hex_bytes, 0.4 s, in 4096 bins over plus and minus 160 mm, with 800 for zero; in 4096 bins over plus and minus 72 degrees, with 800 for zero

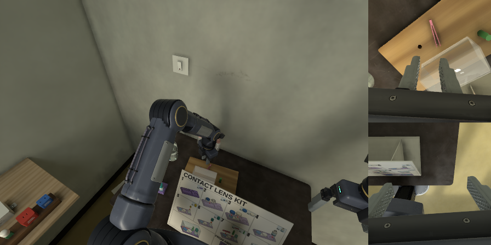R 400 470 139, 0 100 0, 91 0 -40, 110. L 117 766 509, 0 100 0, 48 0 -88, 28. Base. Camera 1590, 0 69 72, 100 0 0

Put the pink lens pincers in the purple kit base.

8008008008008008000008E2864A6C8068065DABE6800800800
